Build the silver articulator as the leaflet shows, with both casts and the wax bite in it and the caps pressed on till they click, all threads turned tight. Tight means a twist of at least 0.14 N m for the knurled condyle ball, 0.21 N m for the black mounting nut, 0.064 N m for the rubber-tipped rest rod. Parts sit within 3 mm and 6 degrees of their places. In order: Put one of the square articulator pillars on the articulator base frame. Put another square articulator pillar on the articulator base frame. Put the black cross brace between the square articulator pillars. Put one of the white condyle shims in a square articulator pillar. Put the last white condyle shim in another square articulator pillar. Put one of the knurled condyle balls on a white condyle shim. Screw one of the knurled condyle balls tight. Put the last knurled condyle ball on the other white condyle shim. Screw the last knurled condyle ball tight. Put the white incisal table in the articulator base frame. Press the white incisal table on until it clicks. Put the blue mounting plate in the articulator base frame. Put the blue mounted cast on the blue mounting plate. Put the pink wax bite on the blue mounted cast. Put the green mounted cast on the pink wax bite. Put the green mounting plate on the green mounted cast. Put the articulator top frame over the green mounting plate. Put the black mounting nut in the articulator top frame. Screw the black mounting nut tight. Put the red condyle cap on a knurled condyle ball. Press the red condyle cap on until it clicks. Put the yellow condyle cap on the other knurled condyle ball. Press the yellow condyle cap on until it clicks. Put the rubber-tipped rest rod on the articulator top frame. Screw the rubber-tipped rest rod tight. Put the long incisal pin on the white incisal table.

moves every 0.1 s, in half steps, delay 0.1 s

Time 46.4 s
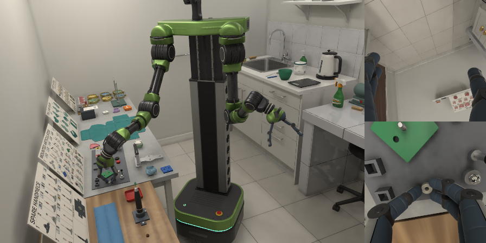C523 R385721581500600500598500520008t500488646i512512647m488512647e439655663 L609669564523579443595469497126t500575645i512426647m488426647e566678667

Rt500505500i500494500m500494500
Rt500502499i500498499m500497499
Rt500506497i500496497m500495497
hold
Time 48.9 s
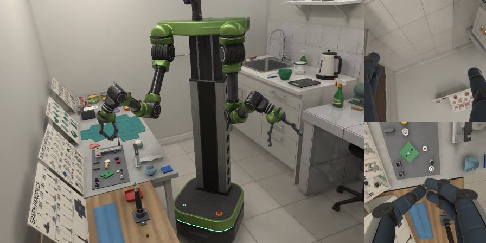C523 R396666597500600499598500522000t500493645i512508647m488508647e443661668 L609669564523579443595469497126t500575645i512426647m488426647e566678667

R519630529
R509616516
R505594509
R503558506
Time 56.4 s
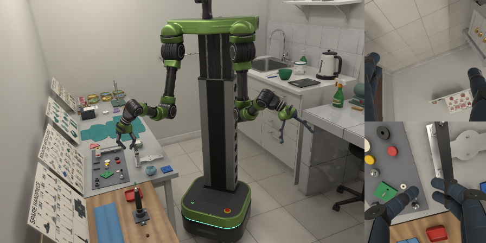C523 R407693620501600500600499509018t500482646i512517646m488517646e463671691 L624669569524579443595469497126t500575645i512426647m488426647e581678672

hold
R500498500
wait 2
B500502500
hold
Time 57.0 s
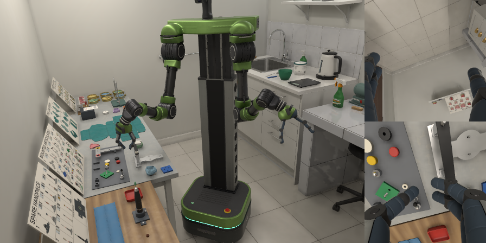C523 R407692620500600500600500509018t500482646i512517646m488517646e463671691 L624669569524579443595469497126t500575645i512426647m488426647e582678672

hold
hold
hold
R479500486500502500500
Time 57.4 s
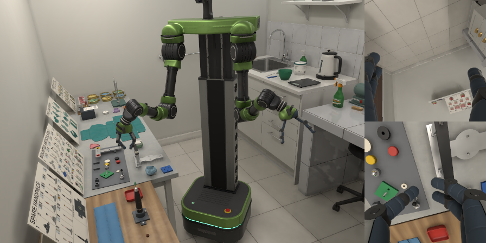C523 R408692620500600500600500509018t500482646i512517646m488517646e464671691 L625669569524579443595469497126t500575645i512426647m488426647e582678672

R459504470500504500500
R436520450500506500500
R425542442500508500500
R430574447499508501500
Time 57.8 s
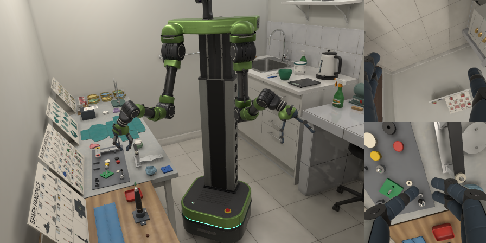C523 R401694614500600501600500507018t500482646i512517646m488517646e458666684 L625669569524579443595469497126t500575645i512426647m488426647e582678672

R444598459499508501500
R467602476
R485588489
R496556498
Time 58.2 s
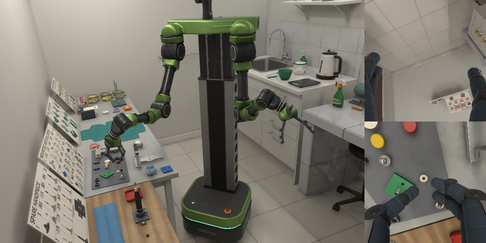C523 R392710607501600501600499503018t500482646i512517646m488517646e454663680 L625669569524579443595469497126t500575645i512426647m488426647e582678672

R500528503
hold
hold
hold
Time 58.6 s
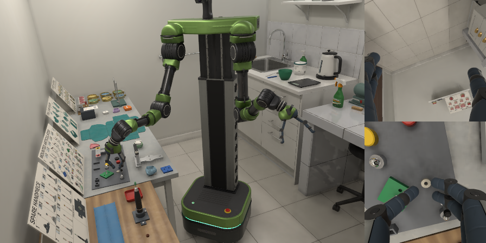C523 R391715607500600500600500503018t500482646i512517646m488517646e455664680 L625669569524579443595469497126t500575645i512426647m488426647e582678672

hold
R500506500
R501516499499502501500
R501522499
R501522501
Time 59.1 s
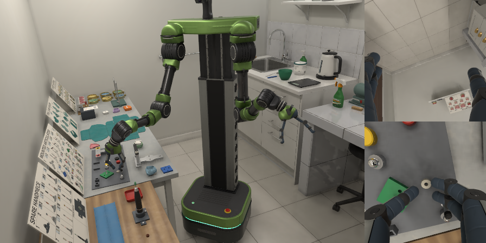C523 R391717606500600500600500502018t500482646i512517646m488517646e455664680 L625669569524579443595469497126t500575645i512426647m488426647e582678672

R501518501
R501514501
R501508501
hold
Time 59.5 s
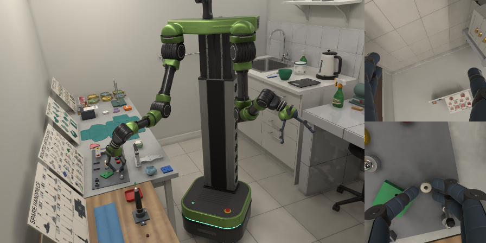C523 R391720606500600500600500502018t500482646i512517646m488517646e455664680 L625669569524579443595469497126t500575645i512426647m488426647e582678672

hold
hold
Rt500504500i500496500m500496500
Rt500505500
Rt500505500i500496500m500496500
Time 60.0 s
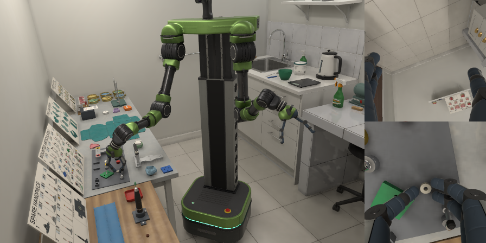C523 R391720606499600500600501502013t500484646i512515646m488515646e455664680 L625669569524579443595469497126t500575645i512426647m488426647e582678672

Rt500505500i500496500m500495500
Rt500505500i500496500m500495500
Rt500505500i500496500m500495500
Rt500501500i500495500m500495500
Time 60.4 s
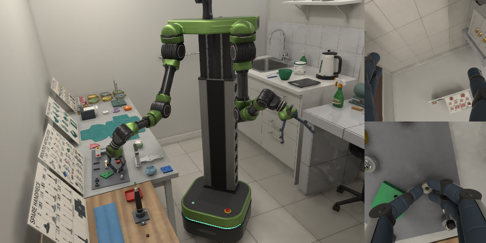C523 R391720606499600500600501502004t500489646i512511647m488511647e455664680 L625669569524579443595469497126t500575645i512426647m488426647e582678672

Ri500495500m500495500
Ri500495500m500494500
Rt500504499i500498499m500498499
Rt500508497i500496498m500496498
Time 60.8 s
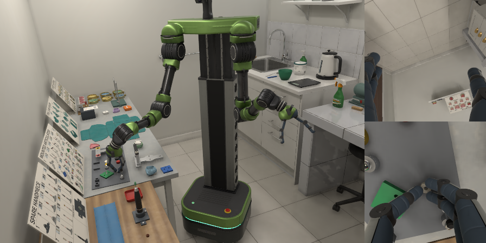C523 R392720606499600500600501502002t500488646i512508647m488507647e455664680 L625669569524579443595469497126t500575645i512426647m488426647e582678672

hold
Rt500507497i500496498m500495498
Rt500506497i500495497m500495497
Rt500507497m500494497
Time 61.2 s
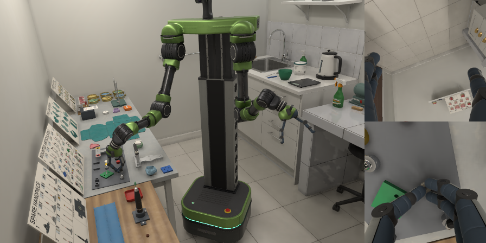C523 R391720606499600500600501502000t500492645i512508647m488507647e455664680 L625669569524579443595469497126t500575645i512426647m488426647e582678672

Ri500494497
Rt500508496i500493497m500493497
hold
Rt500510495i500492496m500491496
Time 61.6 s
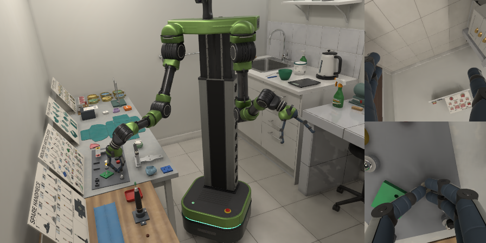C523 R391720606499600500600501502000t500492644i512508646m488508647e455664680 L625669569524579443595469497126t500575645i512426647m488426647e582678672

R500488503
R501466504
R504436510
R512410519499498499500
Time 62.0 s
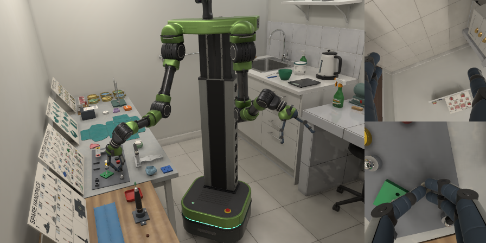C523 R392716607499600500600501502000t500492644i512508646m488508647e455664681 L625669569524579443595469497126t500575645i512426647m488426647e582678672

R522396536
R538396560
R550410579501496499500
R561430593
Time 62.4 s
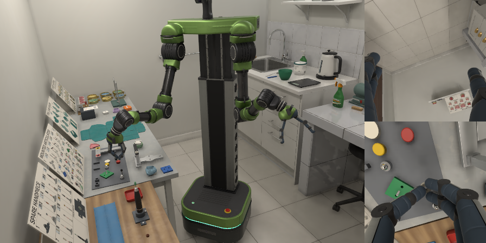C523 R397699615500600499600500503000t500492644i512508646m488508647e459668686 L625669569524579443595469497126t500575645i512426647m488426647e582678672

R560452592501496499500
R553472582
R538484560501498499500
R521494535
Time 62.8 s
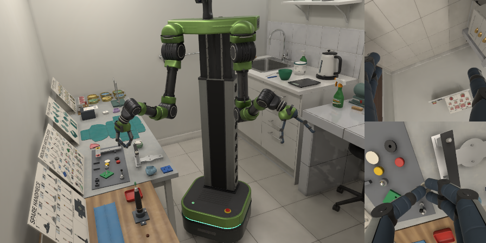C523 R406692628500600499600500505000t500492644i512508646m488508647e465673697 L625669569524579443595469497126t500575645i512426647m488426647e582678672

R509498516
hold
hold
hold
hold
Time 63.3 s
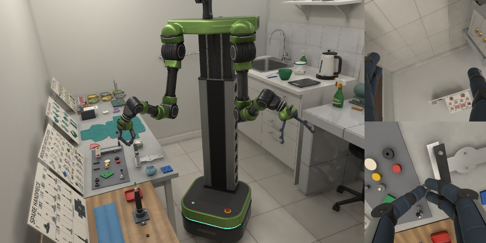C523 R407692630500600500600500505000t500492644i512508646m488508647e466673698 L625669569524579443595469497126t500575645i512426647m488426647e582678672

B500499501
B500498502
hold
hold
hold
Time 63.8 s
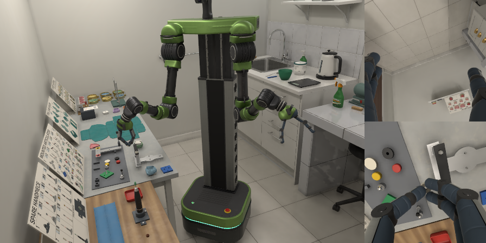C523 R407692630500600500600500506000t500492644i512508646m488508647e465673698 L625669569524579443595469498126t500575645i512426647m488426647e581678672

hold
R509492513
R519484526
R528478542500498500500
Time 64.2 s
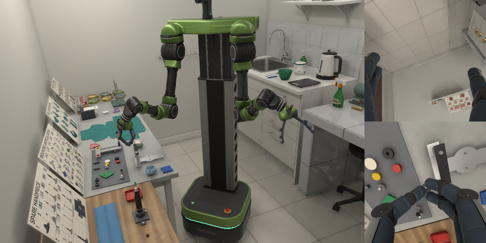C523 R407692631500600500600500506000t500492644i512508646m488508647e466674699 L625669569524579443595469498126t500575645i512426647m488426647e581678672

R535476552500496500500
R532490547
R524506535
R513512520
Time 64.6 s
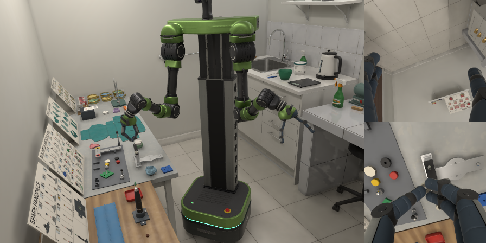C523 R413689638500600499600500507000t500492644i512508646m488508647e470676705 L625669570524579443595469498126t500575645i512426647m488426647e581678672

hold
hold
hold
hold
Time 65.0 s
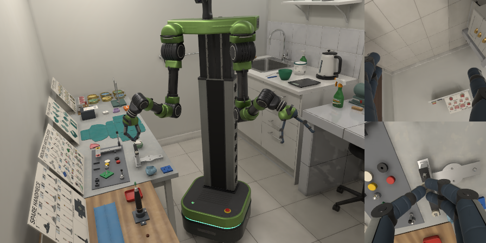C523 R414691640500600500600500507000t500492644i512508646m488508647e471676706 L625669569524579443595469498126t500575645i512426647m488426647e581678672

R501500504
R501504507501498501500
R498508510
R500508511
R498510513
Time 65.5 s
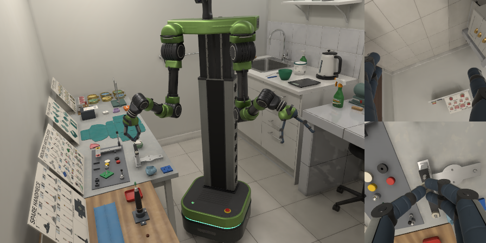C523 R414691641500600500600500508000t500492644i512508646m488508647e471676707 L625669569524579443595469498126t500575645i512426647m488426647e581678672

R498510513
R500510511
R500508508
R500508506
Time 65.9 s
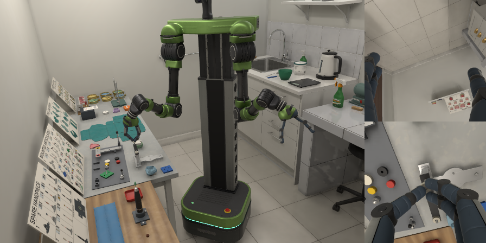C523 R413693643500600500600500508000t500492644i512508646m488508647e472677709 L625669569524579443595469498126t500575645i512426647m488426647e581678672

R500510503
R501512501
R501512501
R501512501
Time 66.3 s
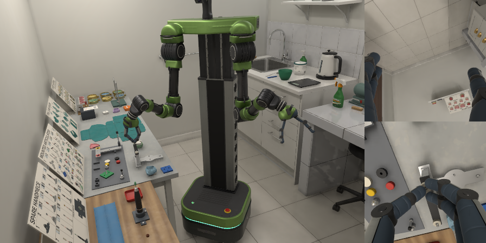C523 R413695643500600500600500508000t500492644i512508646m488508647e473677710 L625669569524579443595469498126t500575645i512426647m488426647e581678672

R500512503
R500512503
R500512503
R500510500
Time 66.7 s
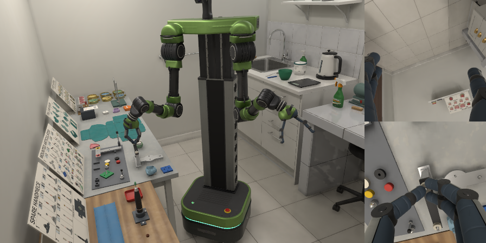C523 R413697643500600500600500508000t500492644i512508646m488508647e473677711 L625669569524579443595469498126t500575645i512426647m488426647e581678672

R500506500
hold
hold
Rt500509496i500492497m500492496
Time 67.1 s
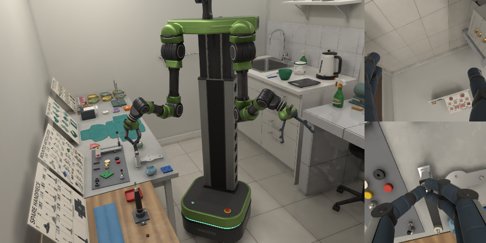C523 R413698643500600500600500508000t500492644i512508646m488508647e473677711 L625669569524579443595469498126t500575645i512426647m488426647e581678672

R500500503t500502498i500498498m500498498
R500498503t500492500i500508500m500508499
R500494500t500486501i500513500m500513500
R496480487t500485502i500514501m500514501
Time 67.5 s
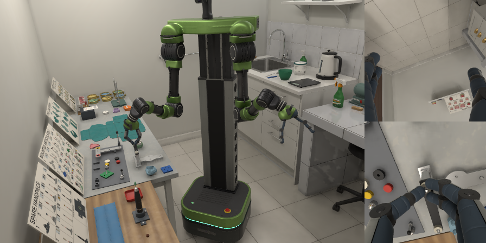C523 R413698643500600500600500508009t500487644i512513646m488513646e473677711 L625669569524579443595469497126t500575645i512426647m488426647e581678672

R492466467500498500500i500508501m500509501
R483466431500496500500t500496501
R475472401500494500500m500501500
R472484395500494500500
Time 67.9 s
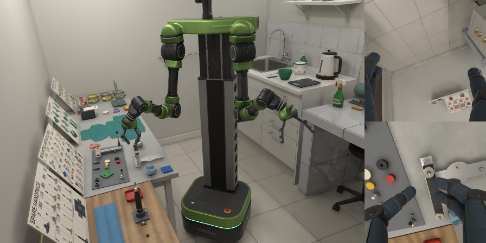C523 R411693633500600501599500510027t500477646i512521647m488521647e468675701 L625669570524579443595469498126t500575645i512426647m488426647e581678672

R476490408t500501500
R484494441
R493496474499498501500
hold
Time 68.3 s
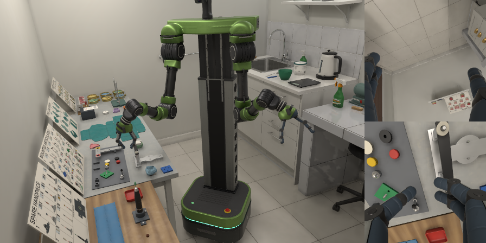C523 R407692621500600501599500512026t500478646i512521647m488521646e463671691 L625669569524579443595469497126t500575645i512426647m488426647e581678672

hold
hold
R500500500
B497497500
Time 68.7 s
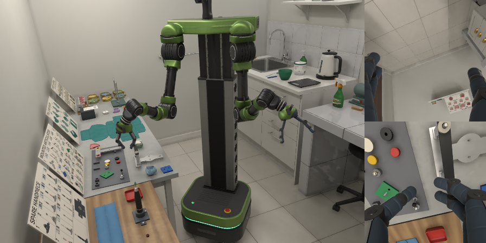C523 R407692621499600501599501512026t500478646i512521647m488521646e464671692 L625669569524579443595469498126t500575645i512426647m488426647e581678672

B488489499
B479481499
B476478498
B481483499
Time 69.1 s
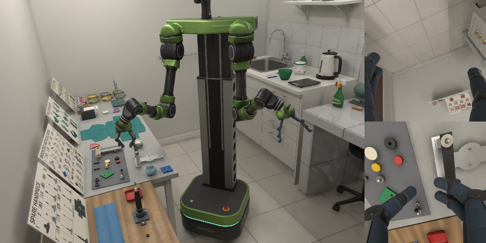C523 R404692630499600501599501512026t500478646i512521647m488521646e461671702 L622669579524579443595469497126t500575645i512426647m488426647e578678682

hold
hold
hold
hold
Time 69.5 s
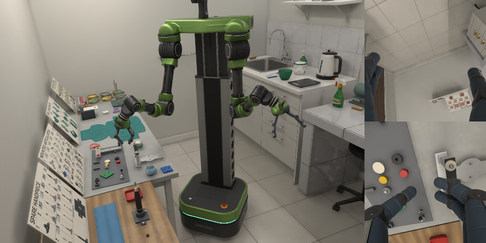C523 R403692633499600501599501512026t500478646i512521647m488521646e460671704 L621669581524579443595469497126t500575645i512426647m488426647e578678684

hold
hold
hold
hold
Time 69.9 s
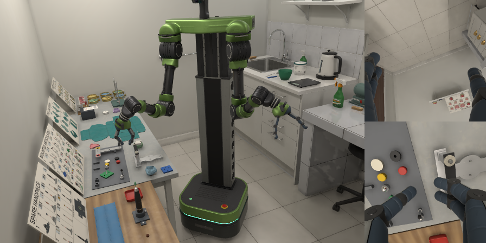C523 R403692634499600500599501512026t500478646i512521647m488521646e460671704 L621668582524579443595469497126t500575645i512426647m488426647e578678684

hold
hold
R501498501
hold
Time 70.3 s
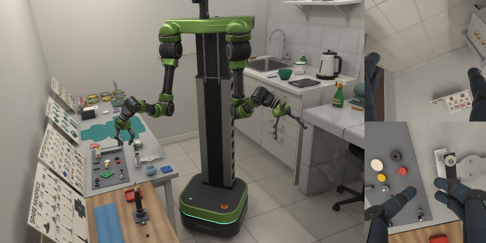C523 R403692633499600501599501512026t500478646i512521647m488521646e460671704 L621669581524579443595469497126t500575645i512426647m488426647e578678684

hold
R498498474
R495500442500498500500
R493502403500496500500
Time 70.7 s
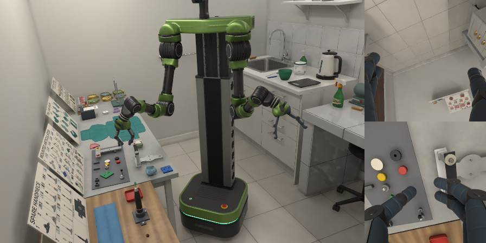C523 R403692629499600500599501512026t500478646i512521647m488521646e459670701 L621669582524579443595469497126t500575645i512426647m488426647e578678684

R491506378499494499500
R489516358499494499500
R490528349499494499500
R492550358499492499500
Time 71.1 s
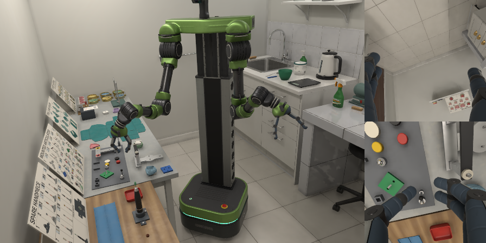C523 R401695607500600501599499516026t500478646i512521647m488521646e454660685 L621669581524579443595469497126t500575645i512426647m488426647e578678684

R493570377497492497500
R497582416
R498580453
R501556483497498500500 L500498503
